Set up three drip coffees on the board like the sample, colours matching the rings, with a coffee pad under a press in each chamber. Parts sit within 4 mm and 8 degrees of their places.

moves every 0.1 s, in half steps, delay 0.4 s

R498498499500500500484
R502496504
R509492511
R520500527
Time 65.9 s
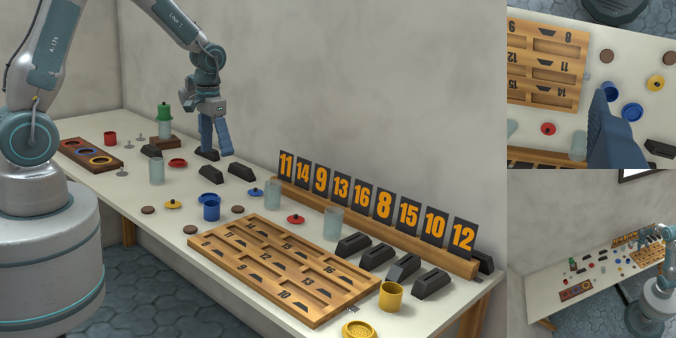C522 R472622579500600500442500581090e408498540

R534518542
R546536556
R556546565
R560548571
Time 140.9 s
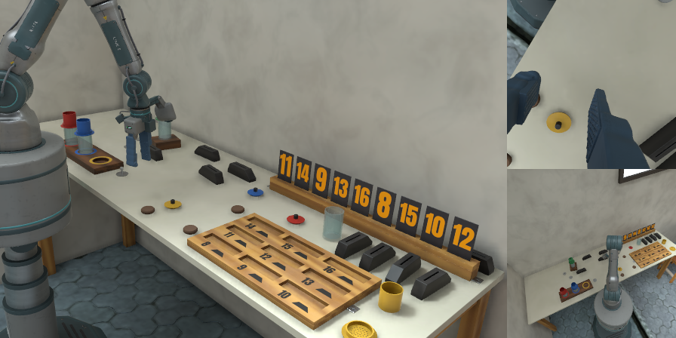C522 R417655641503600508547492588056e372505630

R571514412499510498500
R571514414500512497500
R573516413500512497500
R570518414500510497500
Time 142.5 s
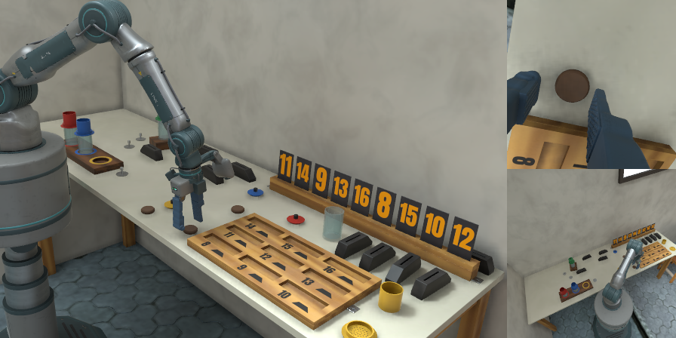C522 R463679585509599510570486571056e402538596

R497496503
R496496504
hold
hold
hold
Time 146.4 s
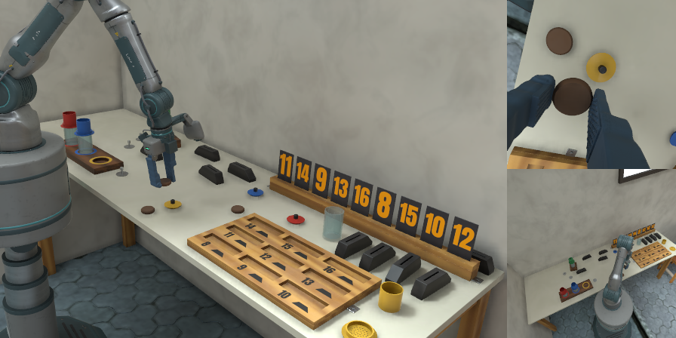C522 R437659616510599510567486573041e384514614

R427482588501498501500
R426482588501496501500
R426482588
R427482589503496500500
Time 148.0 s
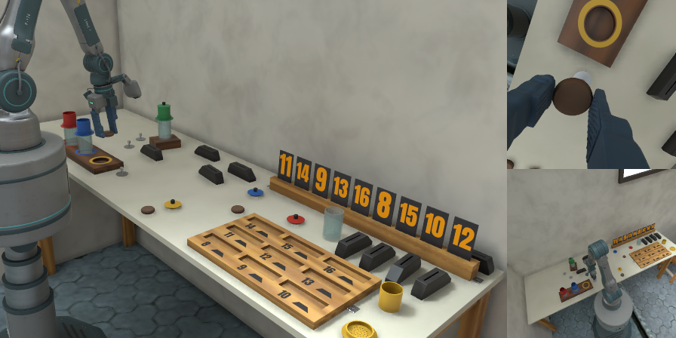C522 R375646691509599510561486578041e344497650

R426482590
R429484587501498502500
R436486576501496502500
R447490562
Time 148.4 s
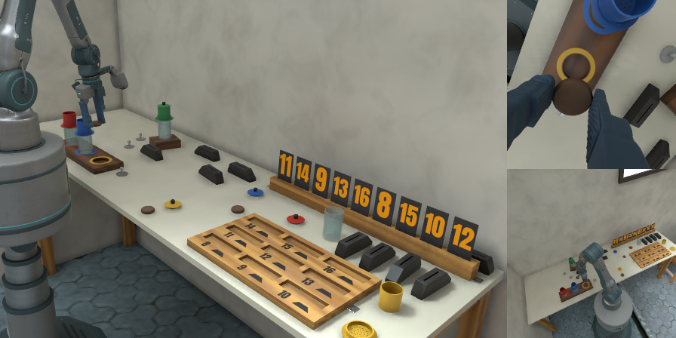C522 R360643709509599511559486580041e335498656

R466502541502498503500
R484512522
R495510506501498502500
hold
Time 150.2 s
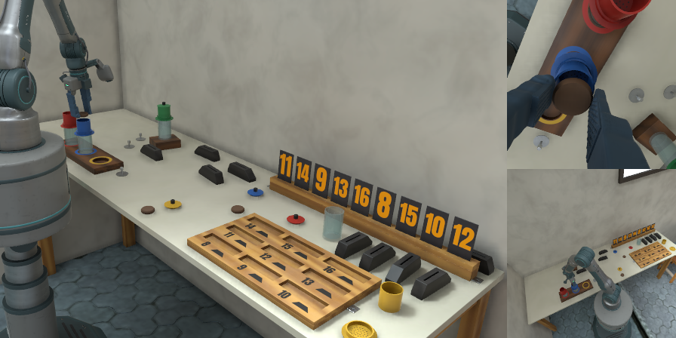C522 R342642731508599511556486581041e328502668

hold
hold
R500498497
hold
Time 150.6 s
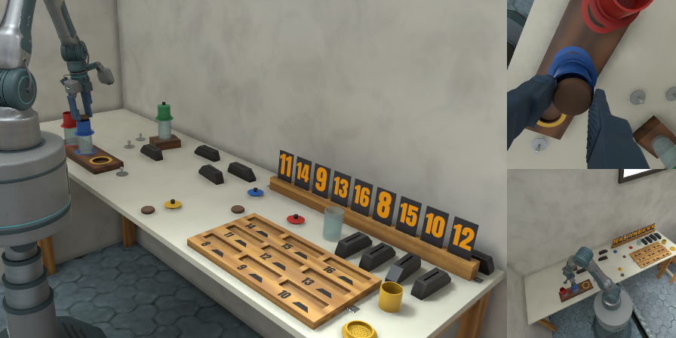C522 R343645732508599511556487581041e328503670

R500498497500500500504
hold
hold
hold
hold
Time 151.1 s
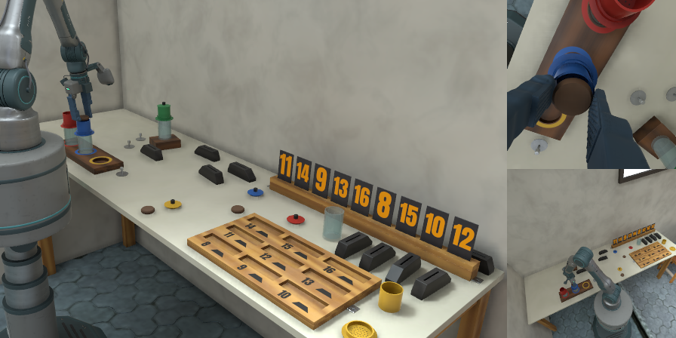C522 R343646732508599511556486581041e328503671

hold
R499488498500500500511
R502476496
R511466484502496499500
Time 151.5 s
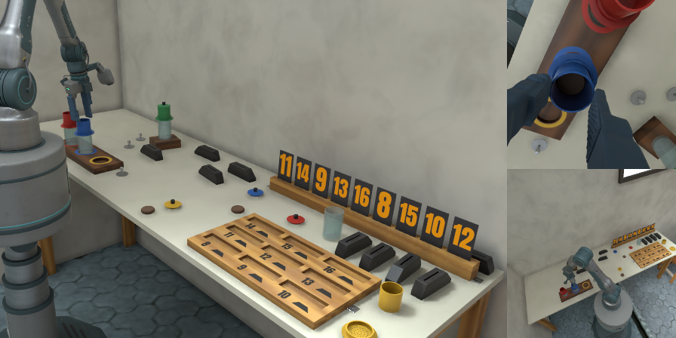C522 R343646732508599511556486581045e328503671

R525466469502492499500
R547482449500488500500
R567504431500486500500
R575518421500486500500
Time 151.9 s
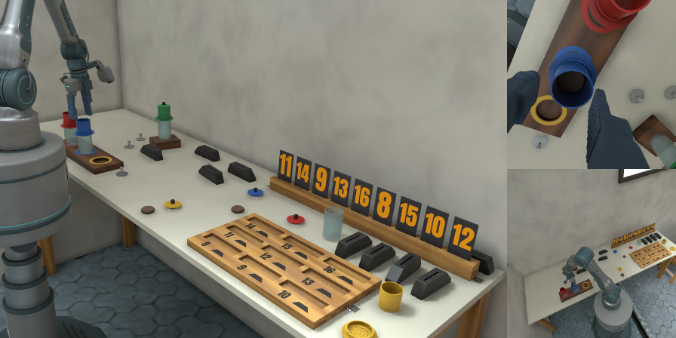C522 R343643731508599511556486582056e328502669

R576522417500486500500
R576524416499486498500
R575526417499488498500
R577526418499488498500
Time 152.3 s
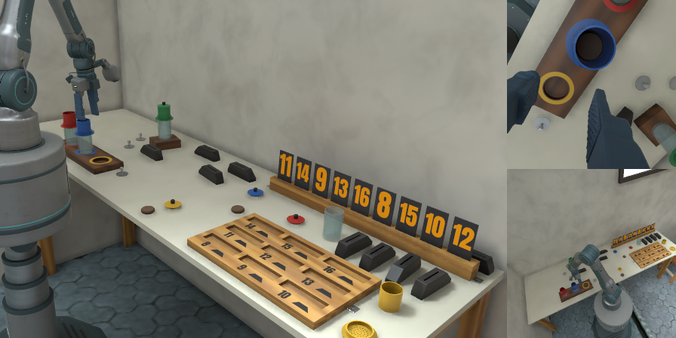C522 R354641720506599512548486586056e332499661

R577526416499486498500
R574526413499486498500
R573526412499486498500
R570526410497486499500
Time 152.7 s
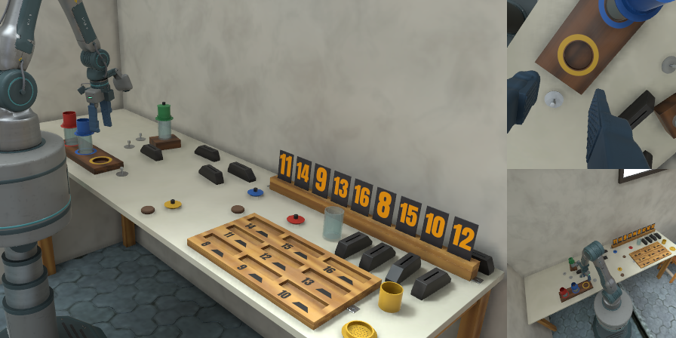C522 R370646703505599513540486591056e341499657

R566528408497486497500
R563530405499486496500
R560530402499486498500
R556528402498488499500
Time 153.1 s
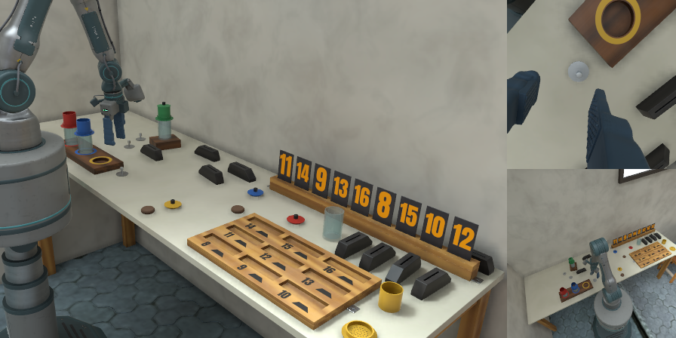C522 R386652685503599514530485594056e353501652

R552528401498488499500
R547528399498486498500
R547528397498486498500
R543528397498486498500
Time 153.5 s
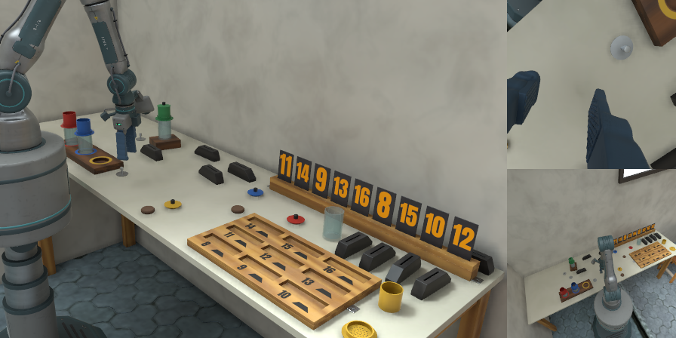C522 R399658665502599515519485597056e366504644

R542528399498486500500
R542530398498486500500
R541532402498486498500
R533538418498486498500
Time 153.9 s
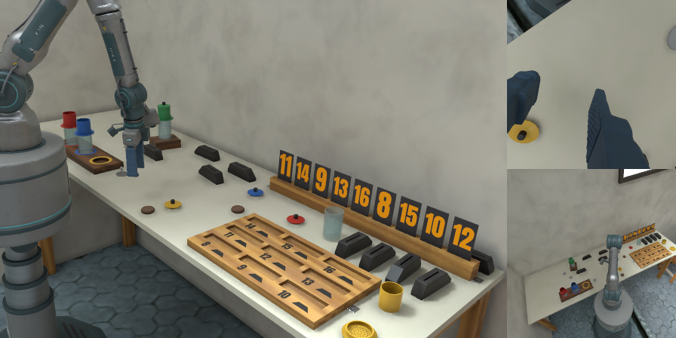C522 R410664644501599515509485598056e378509632

R524542439498486500500
R514540466496488500500
R504532486498492498500
R498518498498496498500
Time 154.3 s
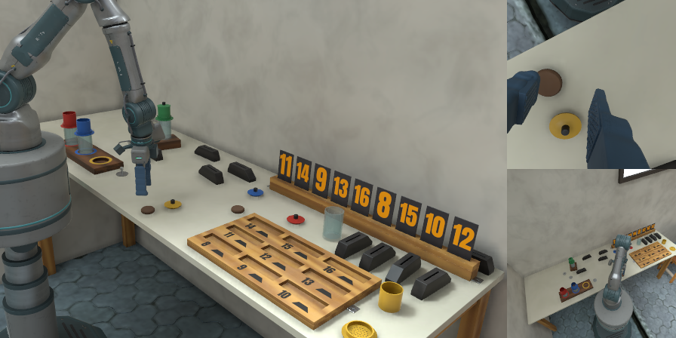C522 R419670623500599515499485599056e387515618

hold
hold
hold
hold
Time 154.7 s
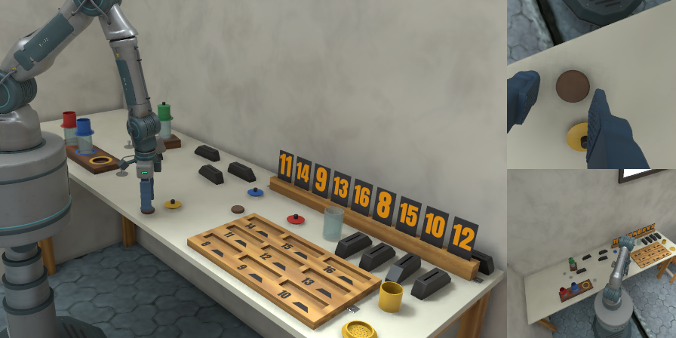C522 R421678617499599515491485599056e394523612

hold
R496498504
hold
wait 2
R496504502
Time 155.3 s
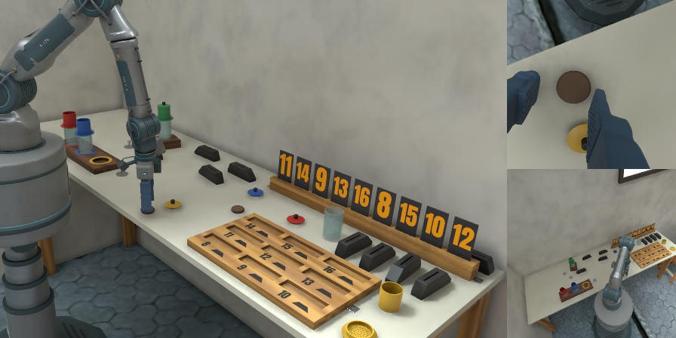C522 R421679617499599514491486599056e395524612

R494512504
R494520502
R496524500
R498520500
R498514502
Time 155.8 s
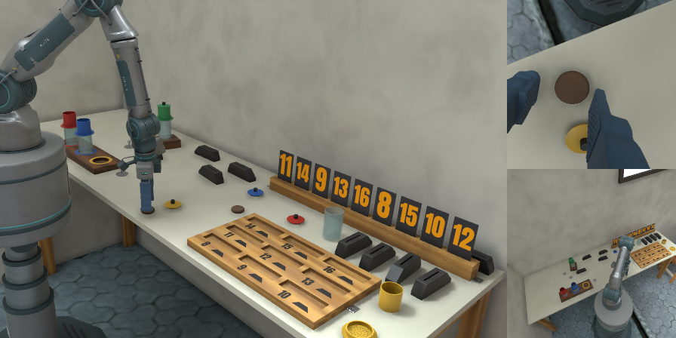C522 R421679617499599514491486599056e395524612

hold
hold
R496500500
hold
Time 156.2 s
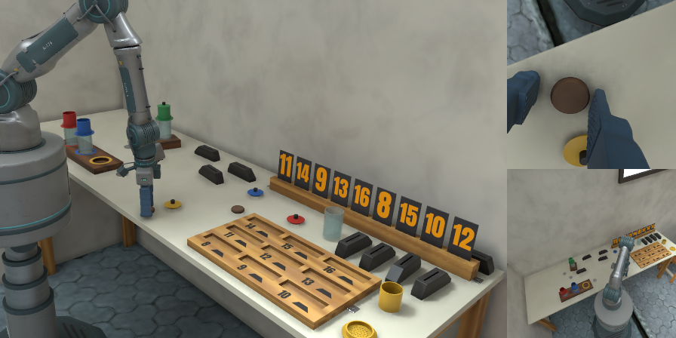C522 R421684617499599514491486599056e398528612

R496500500502500500483
hold
hold
hold
R498500502
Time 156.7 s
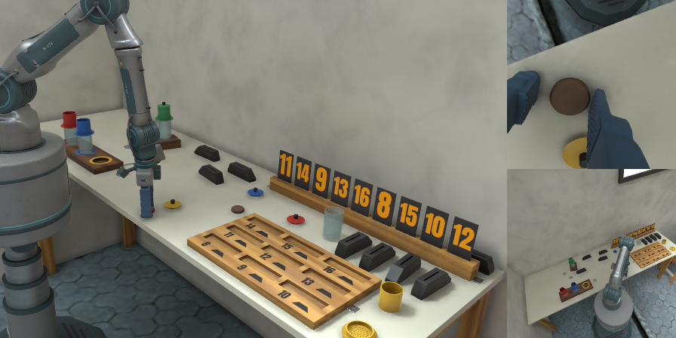C522 R421685617499599513491487599056e399528612

hold
R498500502500500500497
hold
hold
R498488502
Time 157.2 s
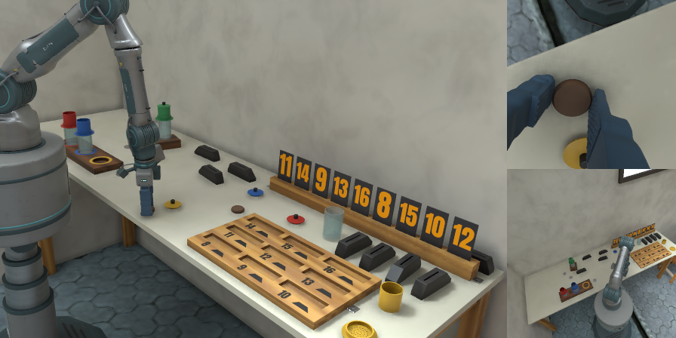C522 R421685617499599514491486599042e399528612

R496474502
R494456508
R489444517502500500500
R479436543
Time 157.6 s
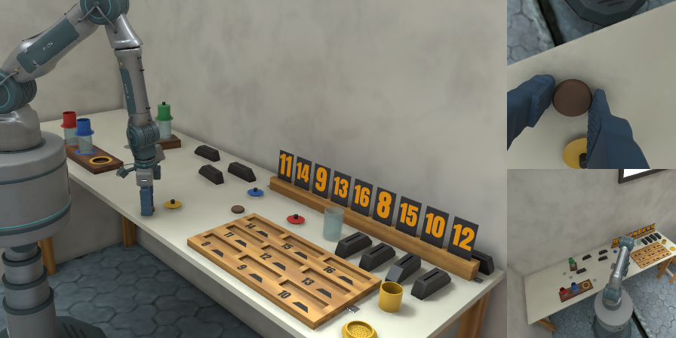C522 R421685617499599513491487599041e399528612

R468438566
R461448586
R457460592
R456468596
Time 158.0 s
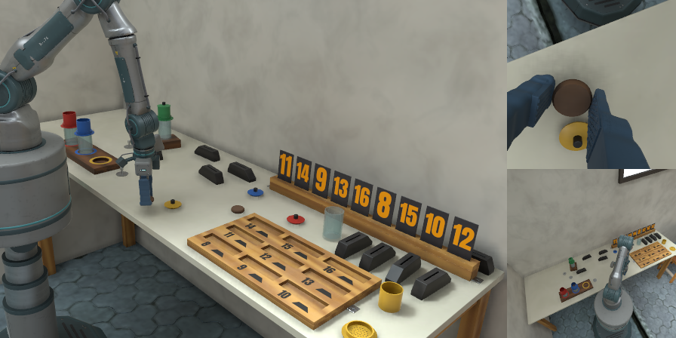C522 R419675620499599514491486599041e393522614

R454472595
R452474597
R450472595
R448472595
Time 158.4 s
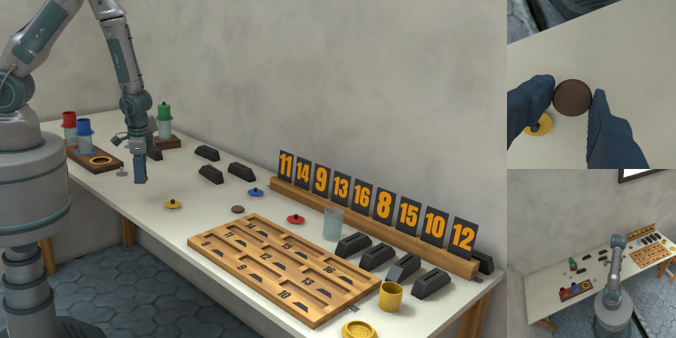C522 R411665638499599513491487599041e383512625

R444472593
R444472591
R443472589
R439472588
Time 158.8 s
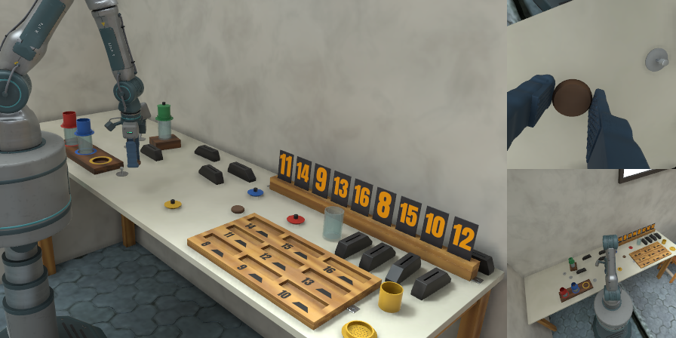C522 R402660659499599513491487599041e373507638

R437470586
R433470584
R431470584
R429472582
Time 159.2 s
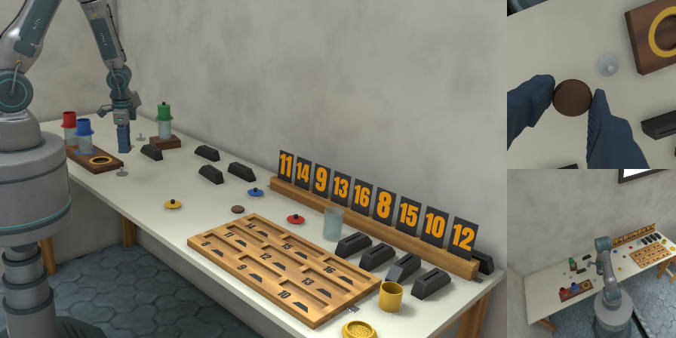C522 R390655678499599513491487599041e362503648

R429472580
R427472578
R425472576
R423470576
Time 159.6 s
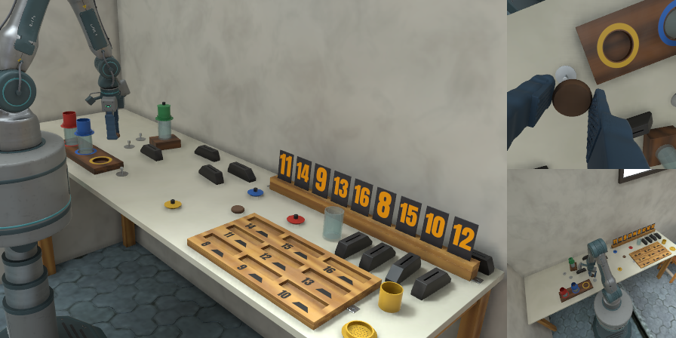C522 R376649695499599513491487599041e349500654

R423470576
R425472576
R425472576
R425472576
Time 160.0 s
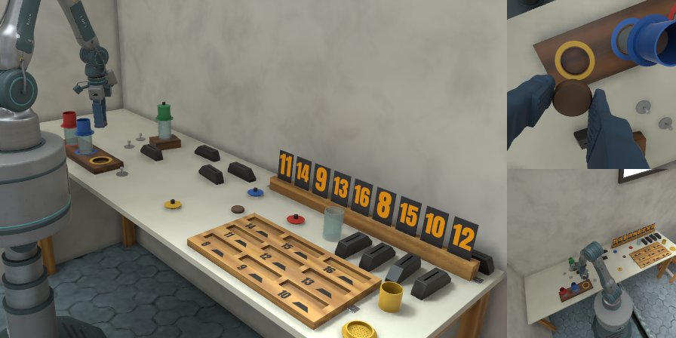C522 R360643712500599513491487599041e339499658

R423472576
R423474576
R425476576
R426486574
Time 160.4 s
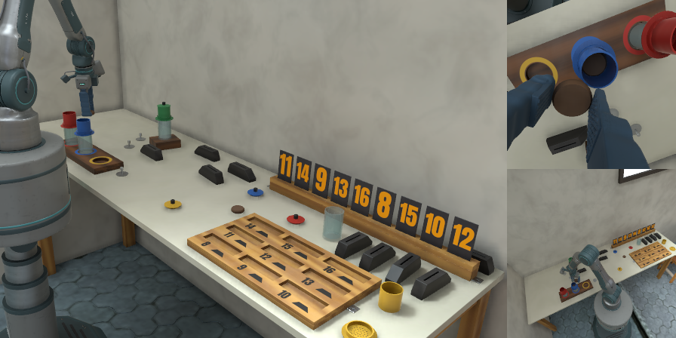C522 R344638728500599513491487599041e331499662

R428500570
R443522557502500502500
R462540538
R481540517
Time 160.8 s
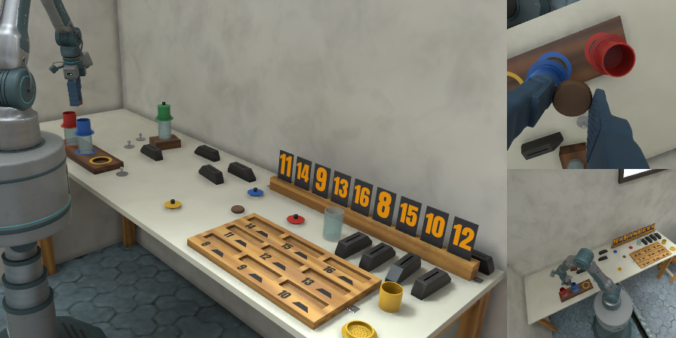C522 R328633745500599513491487599041e324501668

R494530504
R498514498
R500504496
R500498496
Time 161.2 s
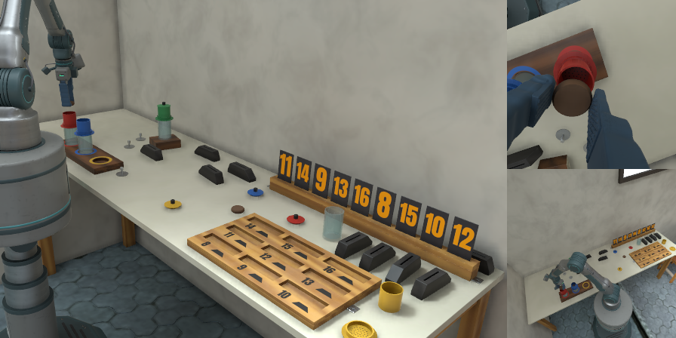C522 R318639756499599513491487599041e319507678

hold
hold
hold
R500496496
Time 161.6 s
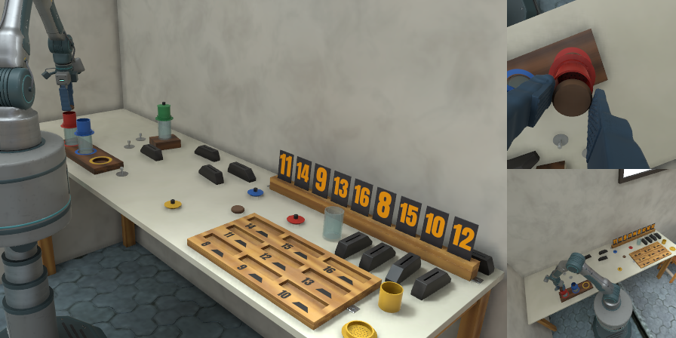C522 R317642756499599513491486599041e319509681

R500496494
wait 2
R500498498
hold
R500502500
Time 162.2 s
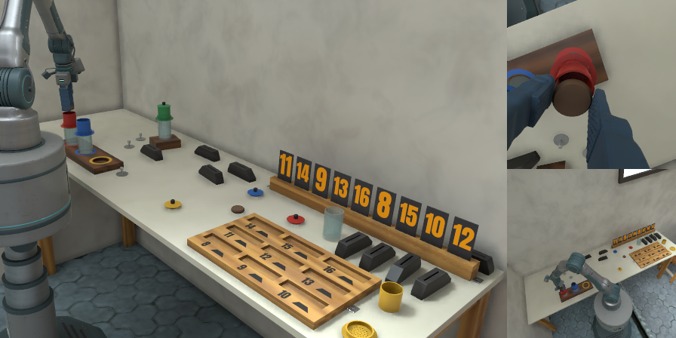C522 R317642755499599514491486599041e319509681

R498510502
R498516502
R498512500
R498504498
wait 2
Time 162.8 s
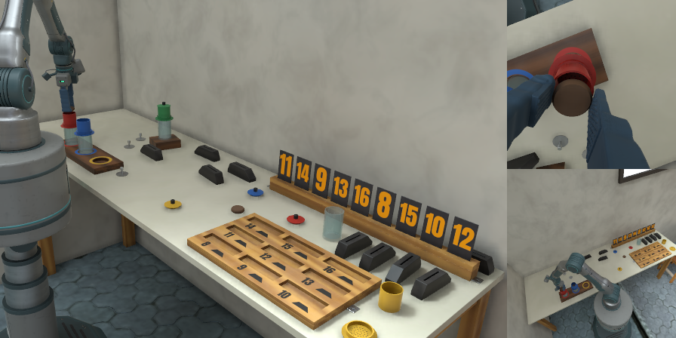C522 R317644756499599514491486599041e319510682

hold
R500498498500500500504
hold
hold
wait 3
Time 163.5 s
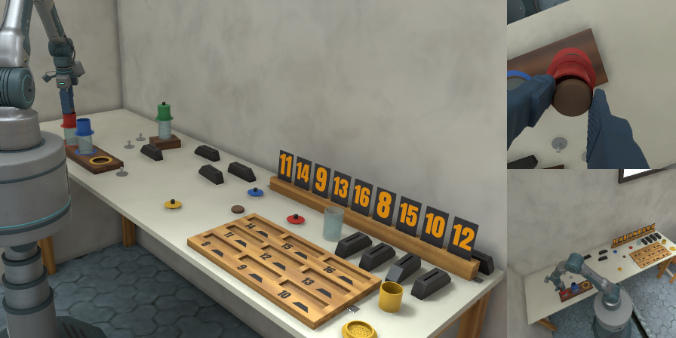C522 R317646756499599514491486599041e319511683

R500488496502500500482
R502476496
R508460500498502500500
R522456509496506500500
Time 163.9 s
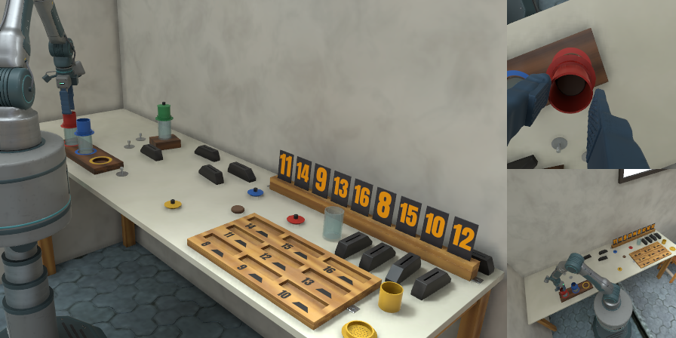C522 R317646756499599513491486599046e319511683

R549476523496510500500
R575504533496512500500
R587528540496512500500
R588540540496510500500
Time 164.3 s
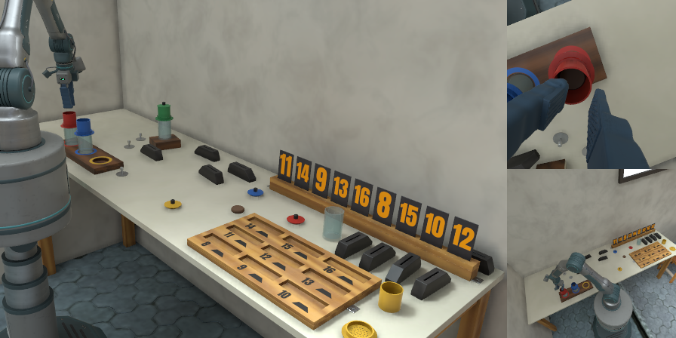C522 R318640757499599513492487599028e319509681

R585548538496510498500
R583550539498512498500
R584550538498512498500
R585548538498512500500
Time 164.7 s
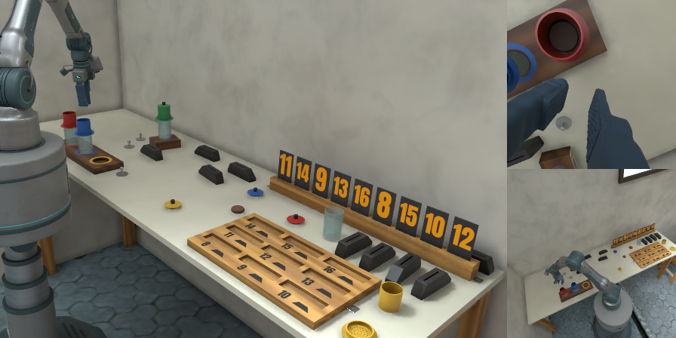C522 R334642764499600510501490600028e326513686

R584550539496512500500
R585550539498510498500
R584550540498510498500
R582548537498512498500
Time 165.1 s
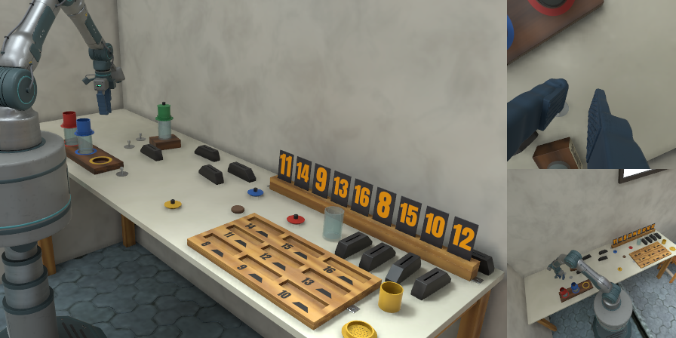C522 R353654773500600506509494599028e335525697

R572544531498512500500
R558538526498510500500
R536528517498508498500
R518522506498508498500
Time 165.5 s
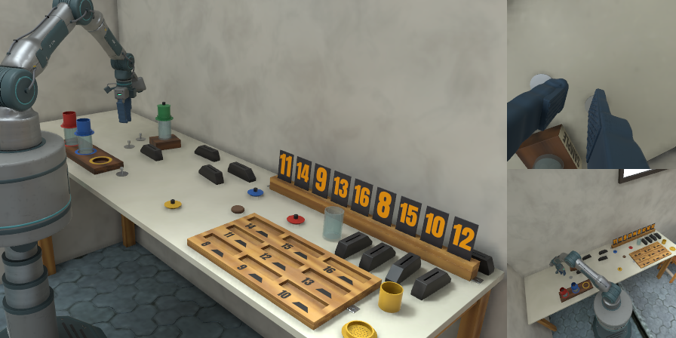C522 R371665782500600503517497599028e346541706

R504512501
hold
hold
hold
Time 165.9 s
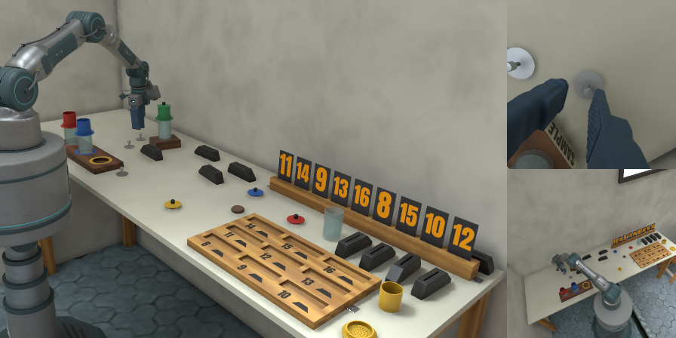C522 R382673787500600500524500597028e353556711

hold
R498504499
R498512500
R498524500
R500532498
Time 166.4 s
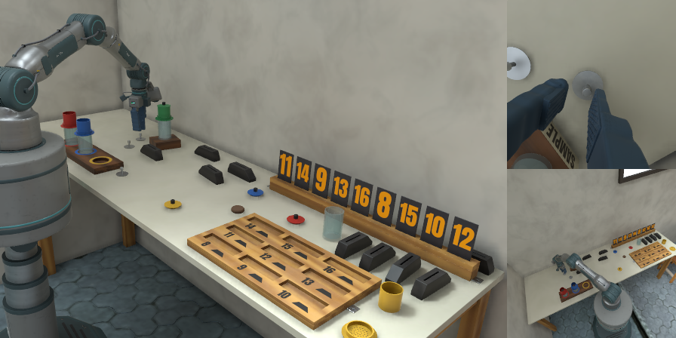C522 R382674787500600500525500597028e353559712

R499530496
R499522496
hold
R500500498
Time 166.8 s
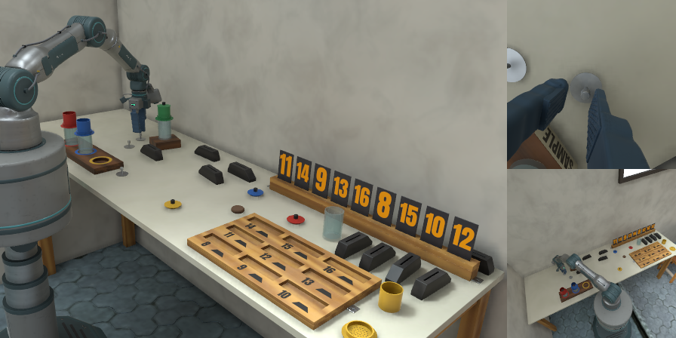C522 R382678788500600500525500597028e353561713

hold
hold
R499496496500500500481
hold
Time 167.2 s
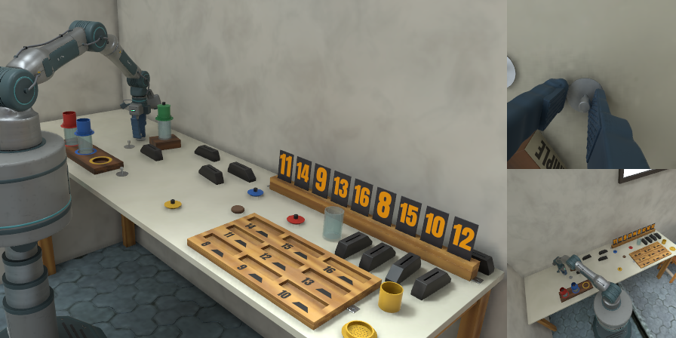C522 R382683788500600500525500597028e354565714

hold
hold
hold
hold
R500486498
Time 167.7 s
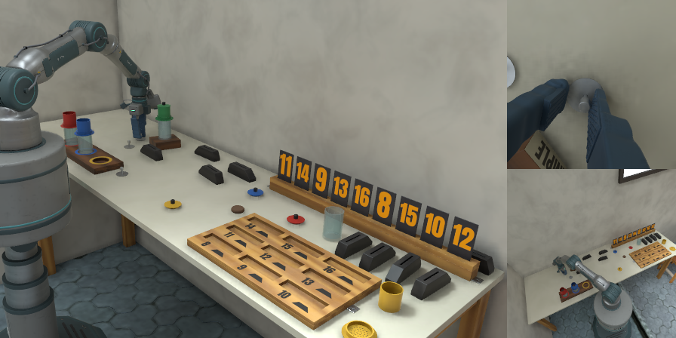C522 R382683788500600500525500597027e354565714

R497472497
R485460489
R470454479
R451446469
R436440461
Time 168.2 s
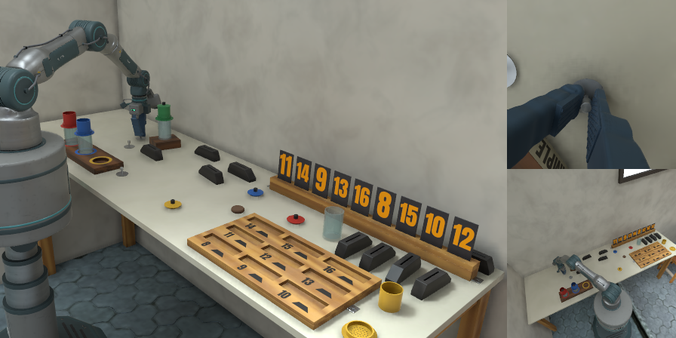C522 R382682788500600500525500597011e354564714

R429438456
R426438455
R426438455
R428438454
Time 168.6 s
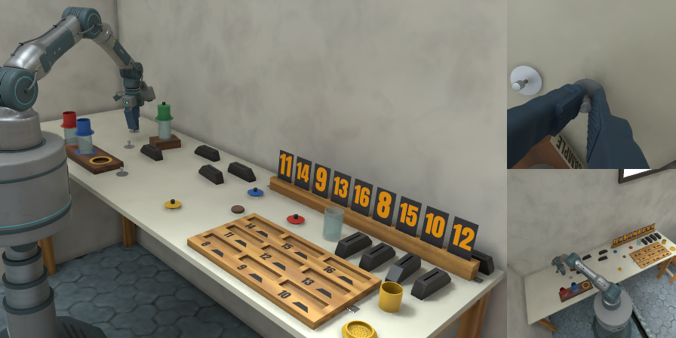C522 R374672783500600500525500597011e350553711

R428438454
R426438455
R426438455
R426440455
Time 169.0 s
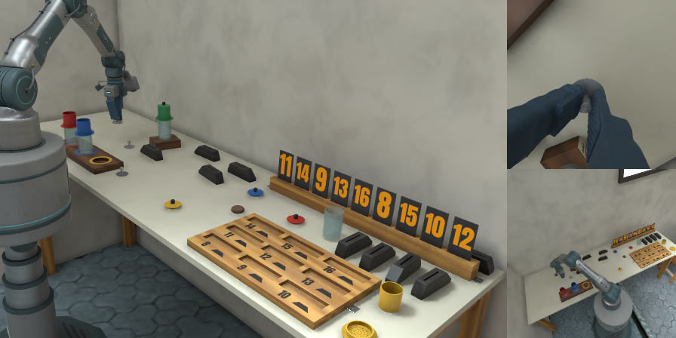C522 R358659774500600500525500597011e341535704

R427440457
R426440455
R424446454
R424460454
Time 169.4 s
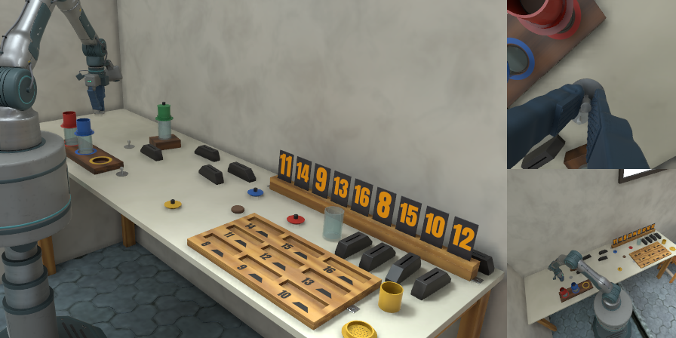C522 R343647765501600500525499597011e332522694

R436492461
R453520471
R475532484
R490528494
